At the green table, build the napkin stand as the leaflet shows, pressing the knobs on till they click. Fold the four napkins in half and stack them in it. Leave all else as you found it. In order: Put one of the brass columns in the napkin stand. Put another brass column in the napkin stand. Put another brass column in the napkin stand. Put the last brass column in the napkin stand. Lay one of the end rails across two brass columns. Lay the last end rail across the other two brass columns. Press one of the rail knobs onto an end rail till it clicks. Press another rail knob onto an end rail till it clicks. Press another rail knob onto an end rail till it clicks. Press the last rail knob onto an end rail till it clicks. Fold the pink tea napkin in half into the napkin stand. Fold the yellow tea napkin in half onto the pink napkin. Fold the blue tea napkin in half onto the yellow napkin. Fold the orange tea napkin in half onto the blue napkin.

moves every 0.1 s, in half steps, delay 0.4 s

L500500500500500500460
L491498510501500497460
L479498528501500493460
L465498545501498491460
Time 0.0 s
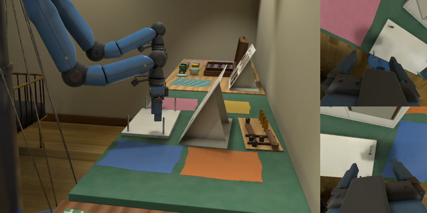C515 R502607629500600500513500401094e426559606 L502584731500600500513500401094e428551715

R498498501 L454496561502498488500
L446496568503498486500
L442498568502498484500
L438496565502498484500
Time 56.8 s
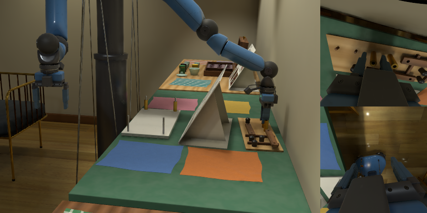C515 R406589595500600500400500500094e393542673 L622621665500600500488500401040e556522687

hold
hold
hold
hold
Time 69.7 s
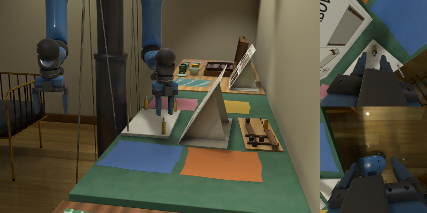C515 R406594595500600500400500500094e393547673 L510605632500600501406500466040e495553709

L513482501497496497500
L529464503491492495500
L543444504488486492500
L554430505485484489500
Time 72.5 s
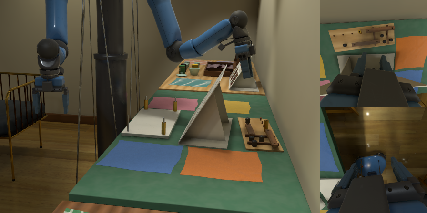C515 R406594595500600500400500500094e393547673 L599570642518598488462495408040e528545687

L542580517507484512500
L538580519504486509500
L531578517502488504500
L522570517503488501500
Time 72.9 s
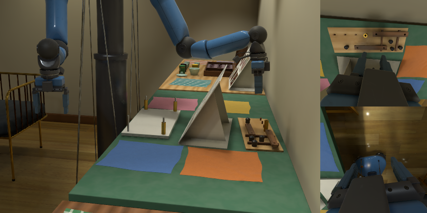C515 R406594595500600500400500500094e393547673 L611587646506600496473498404040e539539684

L514554513502492499500
L508538510500494500500
L502520506
L501506502
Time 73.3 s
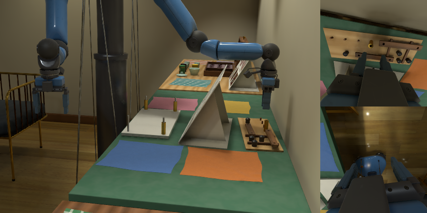C515 R406594595500600500400500500094e393547673 L619604650500600499484499401040e548533683

hold
hold
L499506498
L501514497
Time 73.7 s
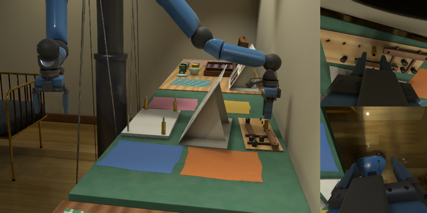C515 R406594595500600500400500500094e393547673 L620611651499600500488500401040e550531683

L501520497501500497500
L500526500
L500528500
L500526500
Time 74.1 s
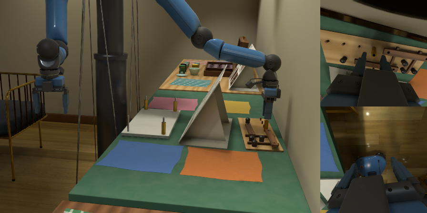C515 R406594595500600500400500500094e393547673 L621612651500600500488500401040e551530682

L500520500
L500512500
L500504500
hold
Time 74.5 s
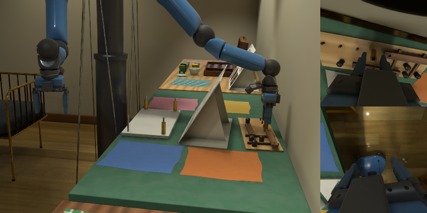C515 R406594595500600500400500500094e393547673 L621618651501600500488500401040e554527681

hold
L501500502500500500460
hold
hold
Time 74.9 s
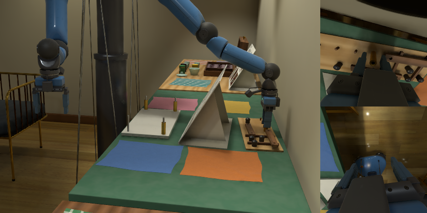C515 R406594595500600500400500500094e393547673 L621621651501600500488500401040e555525680

hold
hold
hold
hold
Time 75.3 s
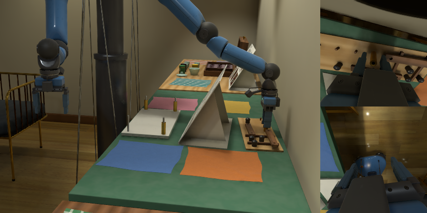C515 R406594595500600500400500500094e393547673 L621621651501600500488500401035e556525680

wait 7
L501490502
L501482502
L500474500
L497466499
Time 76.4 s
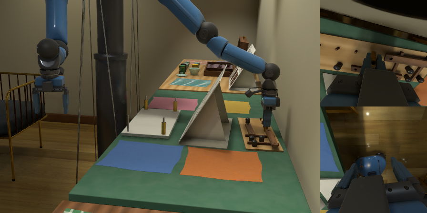C515 R406594595500600500400500500094e393547673 L621621651501600500488500401017e556525680

L495456493500504500500
L491448489500510500500
L483432481500514500500
L475418478499516498500
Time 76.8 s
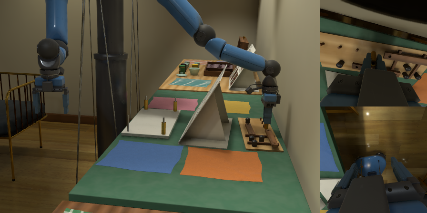C515 R406594595500600500400500500094e393547673 L621615651501600500488500401017e552529682

L465412478496518495500
L457414481494518492500
L454418483495518489500
L452420483494520485500
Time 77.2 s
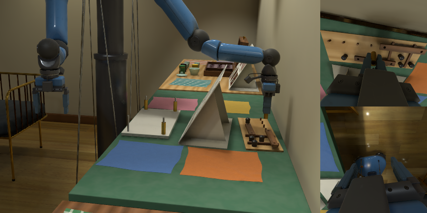C515 R406594595500600500400500500094e393547673 L617600647502600500478500402017e545535683

L447422483491520484500
L445424484490520482500
L442424485490520482500
L440426486490520482500
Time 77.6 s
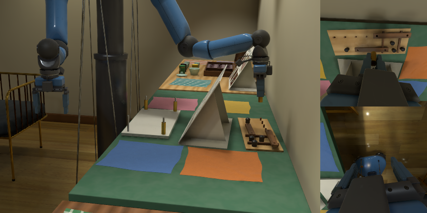C515 R406594595500600500400500500094e393547673 L607582643511599494464498407017e533542685

L437430485490520481500
L435432486490520481500
L431436486490520482500
L427442485490522482500
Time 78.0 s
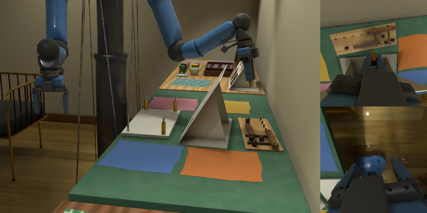C515 R406594595500600500400500500094e393547673 L595565640523596484450498413017e523547688

L419452488493524483500
L413466489495524487500
L407488491499524492500
L404508493503524497500
